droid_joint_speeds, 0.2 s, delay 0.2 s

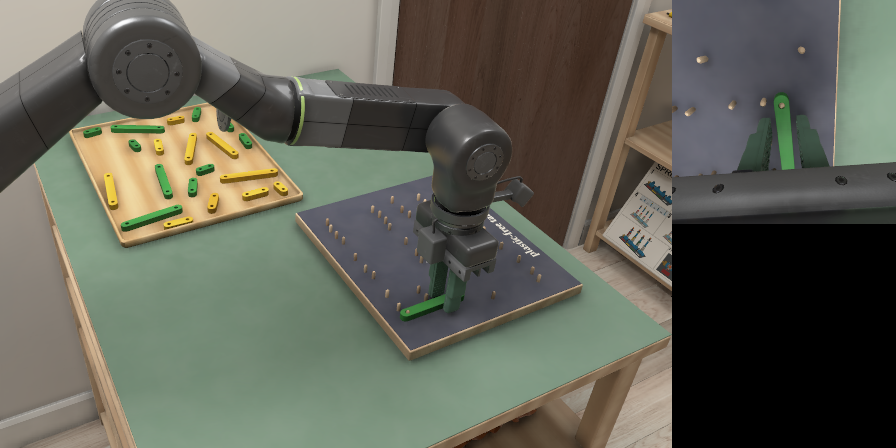R joints 47 71 31 0 78 -8, 514 -581 37, -1 0 -100, -63 -78 0, 24. Torso joints 470. Base. Camera -186 -702 654, 75 30 -59, 39 -92 3

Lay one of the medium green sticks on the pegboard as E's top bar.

[-0.11, -0.20, 0.30, 0.00, -0.10, -0.15, 0.78, 0.000, 0.000, 0.000, 0.00]
